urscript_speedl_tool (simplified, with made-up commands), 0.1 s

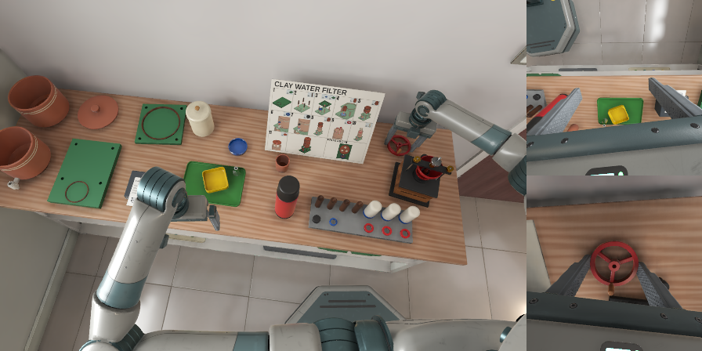R 526 1113 614, 0 100 0, 95 0 -33, 88. L -190 833 221, 0 100 0, -100 0 -1, 128. Base. Camera 1827, 0 92 40, 100 0 0

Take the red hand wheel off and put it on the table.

right: speedl(in_tool([0.000, 0.000, 0.000, 0.00, 0.00, 0.00]), a=5)
right: rq_move(100)
left: speedl(in_tool([0.000, 0.000, 0.000, 0.00, 0.00, 0.00]), a=5)
left: rq_move(0)
set_base([0.000, 0.000, 0.00])
